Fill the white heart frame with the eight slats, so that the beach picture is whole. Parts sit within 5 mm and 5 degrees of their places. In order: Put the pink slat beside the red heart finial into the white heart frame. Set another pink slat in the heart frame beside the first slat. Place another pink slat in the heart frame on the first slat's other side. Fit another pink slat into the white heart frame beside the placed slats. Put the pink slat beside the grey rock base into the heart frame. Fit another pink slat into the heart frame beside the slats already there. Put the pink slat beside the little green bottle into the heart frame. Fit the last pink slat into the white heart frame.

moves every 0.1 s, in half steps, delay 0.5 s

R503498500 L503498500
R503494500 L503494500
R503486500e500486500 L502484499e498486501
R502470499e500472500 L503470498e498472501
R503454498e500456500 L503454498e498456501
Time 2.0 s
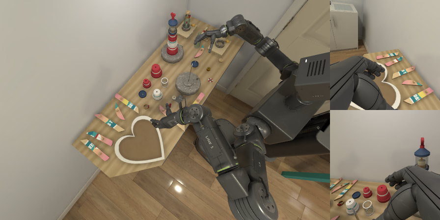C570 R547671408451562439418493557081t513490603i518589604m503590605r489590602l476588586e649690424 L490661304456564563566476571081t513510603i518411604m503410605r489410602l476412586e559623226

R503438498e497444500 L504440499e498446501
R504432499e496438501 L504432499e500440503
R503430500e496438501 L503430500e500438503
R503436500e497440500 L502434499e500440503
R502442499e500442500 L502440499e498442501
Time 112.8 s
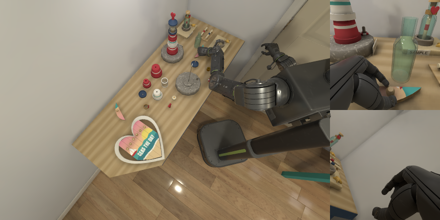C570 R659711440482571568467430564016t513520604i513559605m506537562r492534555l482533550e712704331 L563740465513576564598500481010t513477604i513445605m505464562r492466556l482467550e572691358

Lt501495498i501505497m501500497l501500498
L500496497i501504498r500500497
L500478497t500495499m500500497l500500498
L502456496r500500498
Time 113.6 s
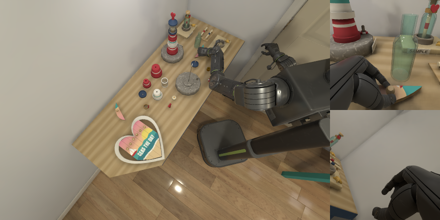C570 R659711440482571568467430564016t513520604i513559605m506537562r492534555l482533550e712704331 L563740465513576564598500481005t513474604i513450605m506464560r492467553l482467548e572691359

L551396411500548500500t501495499e428522421
L552400401500556500500t501494499i501505499m500499499r500499499l500500499e421514419
L546402393500560500500t501493498i501506498m500499498e413502420
L538404389500560500500t501493498i501507498r500499498l500499498e405488423
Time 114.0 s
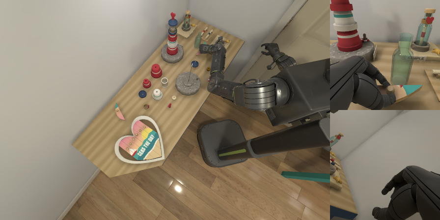C570 R659711440482571568467430564016t513520604i513559605m506537562r492534555l482533550e712704331 L565729462514576564598500479005t513474604i513450605m506464558r492466551l482467547e570693355

L527404387500560500500t501493498m500500498e397474426
L516402385499560498500r500500498
L501402386499560498500
L488402385499560498500
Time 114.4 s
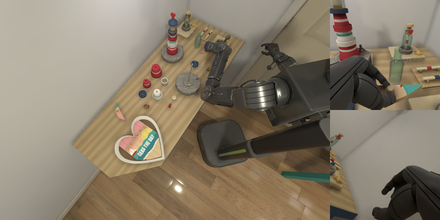C570 R659711440482571568467430564016t513520604i513559605m506537562r492534555l482533550e712704331 L573713449528576559590500457005t513474604i514449605m506463557r492465551l482466546e560697344

L477402386500560500500
L467404386500560500500
L459406386500560500500
L452410386499558498500
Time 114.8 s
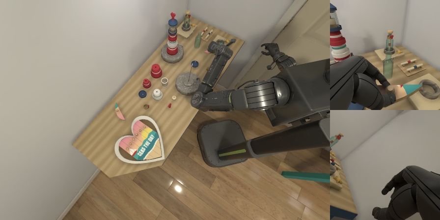C570 R659711440482571568467430564016t513520604i513559605m506537562r492534555l482533550e712704331 L577698432545576547573500431005t513474604i514450605m506463555r492465549l482465544e545694332

L443416388499552498500
L441422392500546497500e448362380
L435432394502534499500e494444386
L427448392e537528394
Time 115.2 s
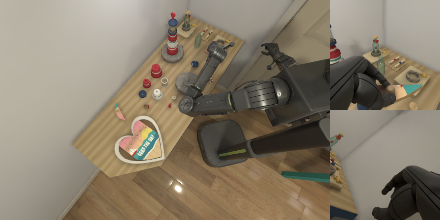C570 R659711440482571568467430564016t513520604i513559605m506537562r492534555l482533550e712704331 L574684414557576531548500412005t513474604i514450605m506463555r492465548l482465544e527682320

L414482392
L405516393e577576398
L408550406e571552404
L415572423e563536420
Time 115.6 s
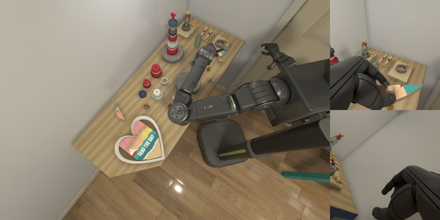C570 R659711440482571568467430564016t513520604i513559605m506537562r492534555l482533550e712704331 L564671394564576513521499402005t513474604i514450605m506463555r492465548l482465544e513657298

L430576444e551526441
L446570460
L466550477
L483528487
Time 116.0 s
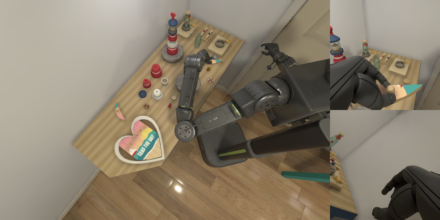C570 R659711440482571568467430564016t513520604i513559605m506537562r492534555l482533550e712704331 L550670379565575511517500401005t513474604i514450605m506463555r492465548l482465544e524668282

hold
Lt501495499i500505499
Lt501496499i500504499m500500501r500500501
Ll501501501
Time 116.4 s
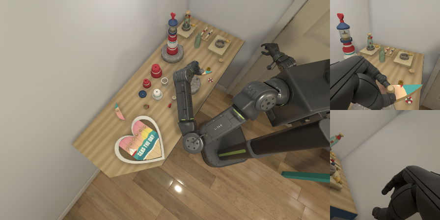C570 R659711440482571568467430564016t513520604i513559605m506537562r492534555l482533550e712704331 L541680372565575511516500401005t513474604i514450605m506463555r492465548l482465544e530672275

Lt500496499m500500502r500500502
hold
hold
L504498499
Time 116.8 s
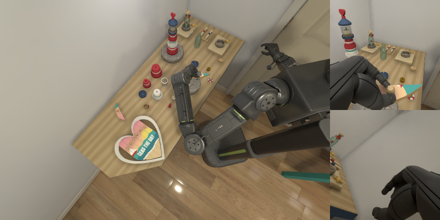C570 R659711440482571568467430564016t513520604i513559605m506537562r492534555l482533550e712704331 L540683371565575511516500401005t513474604i513449605m506463555r492465548l482465544e531673274

hold
hold
hold
hold
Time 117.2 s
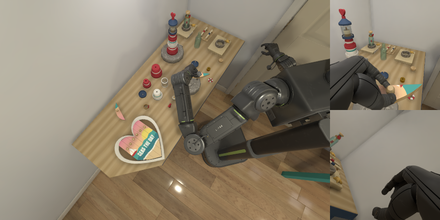C570 R659711440482571568467430564016t513520604i513559605m506537562r492534555l482533550e712704331 L540683371565575511517500401005t513474604i513449605m506463557r492465550l482466545e531673274

B498503500
B494509500
B488516500
B483523499
B479530499
L496500495 B475537499
B470542500
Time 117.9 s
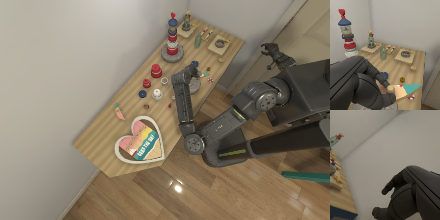C570 R659711439482571568467430564016t513520604i513559605m506537562r492534555l482533550e712704331 L540683370565576511517500401005t513474604i513449605m506463557r492465550l482466545e531673274

L497500500 B467547499
B464551499
B461554499
B459557499
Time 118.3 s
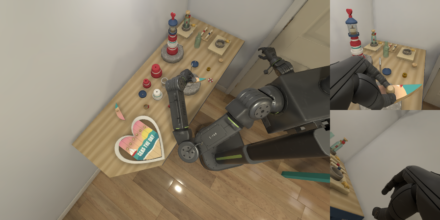C570 R651711430482571568467430564016t513520604i513559605m506537562r492534555l482533550e705704322 L532683361565576511516500401005t513474604i513449605m506463557r492465550l482466545e524673265

B458560499
B457561499
B457561499
B457560499
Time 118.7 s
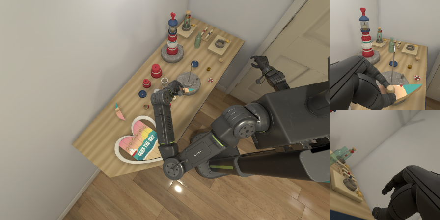C570 R635711412482571568467430564016t513520604i513559605m506537562r492534555l482533550e690704305 L516683343565575510516500401005t513474604i513449605m506463557r492465550l482466545e509673249

B458559499
B460556499
B462553499
B465550499
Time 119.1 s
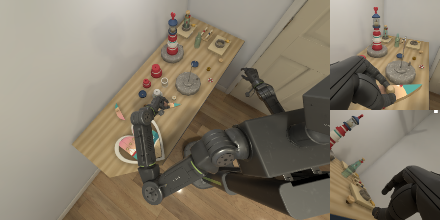C570 R615711389483571568468430564016t513520604i513559605m506537562r492534555l482533550e670704283 L496683321565575510516500401005t513474604i513449605m506463557r492465550l482466545e489673227

B468545499
B472540499
B476534499
B481527500
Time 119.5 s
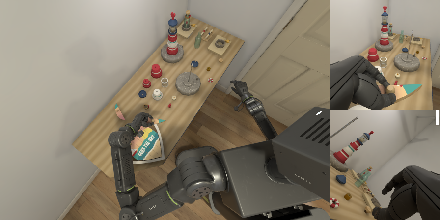C570 R596710366483571569468430564016t513520604i513559605m506537562r492534555l482533550e651704260 L476683299565575510516500401005t513474604i513449605m506463557r492465550l482466545e469673205

Lt499496499l500500501 B486520500
B490513500
B495507499
hold
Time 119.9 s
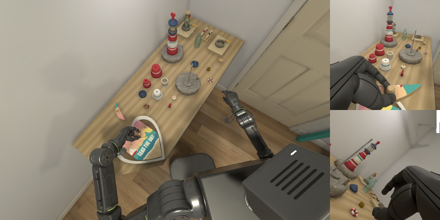C570 R581710350483571569468430564016t513520604i513559605m506537562r492534555l482533550e635704243 L462683282565575510515500401005t513474604i513449605m506463557r492465550l482466545e453673188

hold
hold
hold
hold
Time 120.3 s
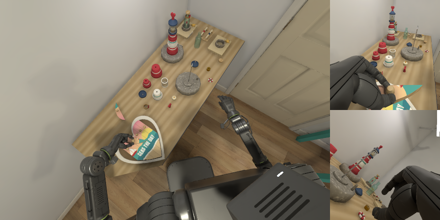C570 R575711343483571569468430564016t513520604i513559605m506537562r492534555l482533550e628704234 L455683275565575510515500401005t512474604i513449605m506463557r492465551l482466546e446672179

hold
hold
hold
L499516491
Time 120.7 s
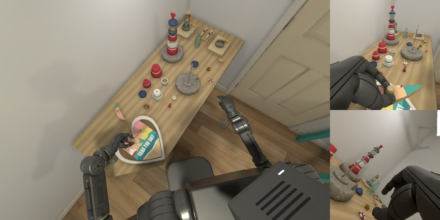C570 R576711343483571568468430564016t513520604i513559605m506537562r492534555l482533550e627704234 L456683276565575510515500401005t512474604i513449605m506463557r492465551l482466546e445673179

L489536481
L476562470500508500500e512494476
L461582464500518500500e504490482
L449598460500530500500e485476493
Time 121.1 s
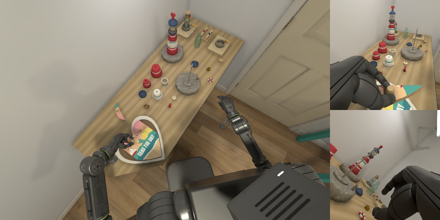C570 R575711343483571569468430564016t513520604i513559605m506537562r492534555l482533550e627704234 L456683276565575510515500401005t512474604i513449605m506463557r492465551l482466546e446673179

L441608459500536500500e471472511
L441614459501540502500t501494499i501506499e456460524
L445618461500542503500i501507498m500500499r500500499l500500499e447454539
L453616462500538503500t501493498i501508498e448462548
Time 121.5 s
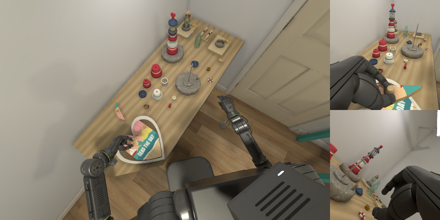C570 R576711343483571569468430564016t513520604i513559605m506537562r492534555l482533550e627704234 L453689273565575509513500401005t512474604i513449605m506463557r492465551l482466546e448674177

L460610465500534503500t501491498i501509498m500500498r500500498e456474552
L469594471l500499499e470490544
L476574478500514503500e483500535
L487548485l500499499e489500523
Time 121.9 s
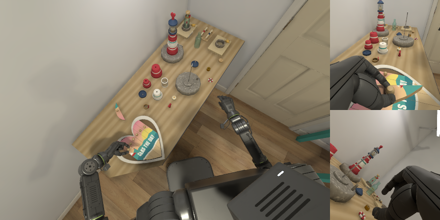C570 R575711343483571569468430564016t513520604i513559605m506537562r492534555l482533550e627704234 L445706267566575496494500400005t512474604i513449606m506463557r492465551l482466546e444670178

hold
hold
Lt501494498i501506497
Lt501495499i501506498m500500501r500500501l501501501
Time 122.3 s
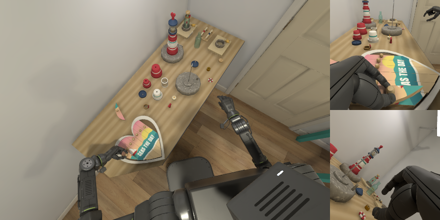C570 R575711343483571569468430564016t513520604i513559605m506537562r492534555l482533550e627704234 L438723262565575485477500403005t512473605i513450606m506463555r492465549l482466545e437665185

hold
L502500499m500500502r500500502
L499508498501498502500l500500501
L496518498501496502500
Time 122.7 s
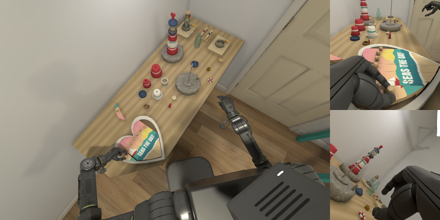C570 R575711343483571569468430564016t513520604i513559605m506537562r492534555l482533550e627704234 L437727260564575484475500403004t512473605i513450606m506463555r492465549l482465544e436665188

L495524496
L496526498
L501520502
L506512505
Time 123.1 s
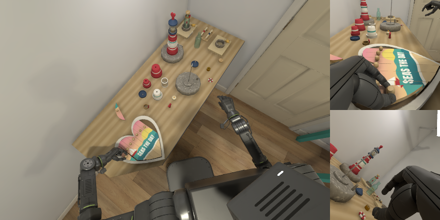C570 R575711343483571569468430564016t513520604i513559605m506537562r492534555l482533550e627704234 L437727260564575484476500403005t513474605i513450606m506463556r492465550l482466545e436665188

L507508507
L505508504
L503510500
L502510499t501496499i501504499
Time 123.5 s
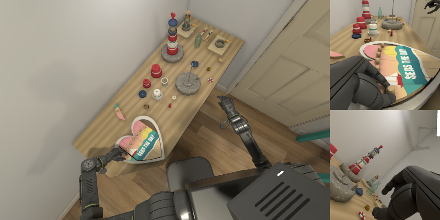C570 R575711343483571569468430564016t513520604i513559605m506537562r492534555l482533550e627704234 L436732260564576485477500403005t513474605i513450606m506463557r492465551l482466546e437668189

Lt500498500i500501500
L502504499t500501500i500499500
Lt500501500i500499500
Lt500502500i500498500
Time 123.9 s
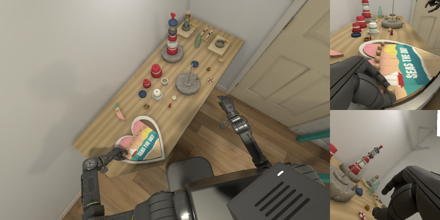C570 R575711343483571569468430564016t513520604i513559605m506537562r492534555l482533550e627704234 L436733261564576485477500403005t513474605i513450606m506463557r492465551l482466546e437669190

Lt500503500i499497500
Lt500505500i499493500m500500501r500500501l500500501
Lt500505499i499492499m500500502r500500502
Lt500503499l500500501
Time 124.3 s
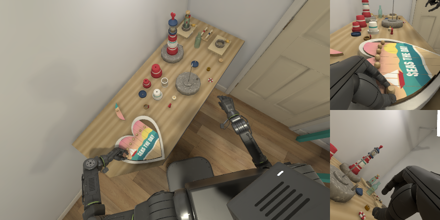C570 R575711343483571569468430564016t513520604i513559605m506537562r492534555l482533550e627704234 L436734261564576485477500403007t513475605i513448606m506463557r492465551l482466546e437670191

Li500495499m499500502l500500501
Li500499500r500500502l500500501
Li500501500m500500502l500500501
Lm500500502l500500501
Lr500501501l500500501
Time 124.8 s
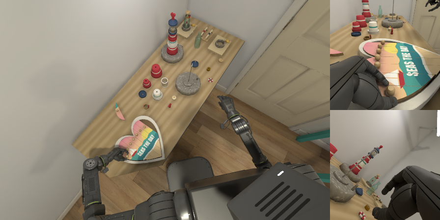C570 R575711343483571569468430564016t513520604i513559605m506537562r492534555l482533550e627704234 L436735261564576485477500403016t512480604i512441605m506463559r492465552l482466547e437670191

Lr500501502l501501502
Lm500500501r500501501
hold
L503496498
L503480498m500500501
L500462497500498500500
L495442496506486501500
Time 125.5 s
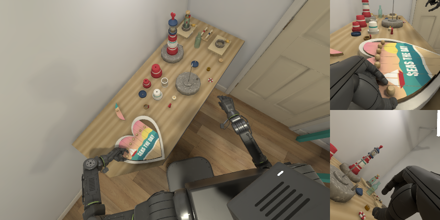C570 R575711343483571569468430564016t513520604i513559605m506537562r492534555l482533550e627704234 L436735261564576485477500403016t512481604i512440605m505463561r492466555l482467549e437670191

L488430497511470505500
L475432493515452507500e529474420
L463440490517440510500e543482412
L451450486514430509500e555496416
L442460485511426509500e566514425
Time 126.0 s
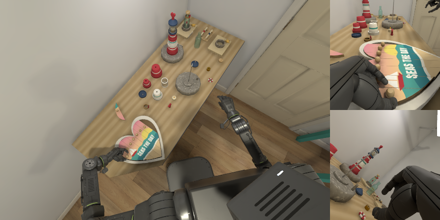C570 R575711343483571569468430564016t513520604i513559605m506537562r492534555l482533550e627704234 L436731261564576485478500402016t512481604i512440605m505463562r492466555l482467550e437669190

L439468485507428507500e570528440
L441474483501434504500e566536455
L445478485498446501500e549532472
L452482488496460498500e527518486
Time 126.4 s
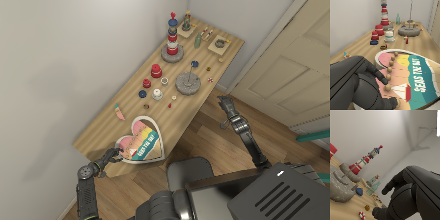C570 R575711343483571569468430564016t513520604i513559605m506537562r492534555l482533550e627704234 L432722261562578506502507400016t512481604i512440605m505463562r492466555l482467550e440664179

L465486493499476498500
L482492496499488498500
L493496497
hold
